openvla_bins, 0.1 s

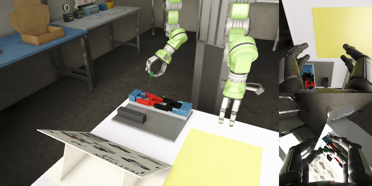R 67 -116 1280, -61 78 18, 78 54 30, 36, tips 18 -26 147, 18 26 147, -18 13 143, -18 -13 143. L 344 79 855, 4 85 52, -50 47 -73, 92, tips 18 54 147, 18 -54 146, -18 -54 146, -18 54 147. Base. Camera 701, -4 -85 -52

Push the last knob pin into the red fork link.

136 133 142 115 147 129 73 128 128 128 128 128 128 128 128 128 128 128 128 128 128 128 128 128 128 188 128 128 128 128 128 128 128 128 128 128 128 128 128 128 128
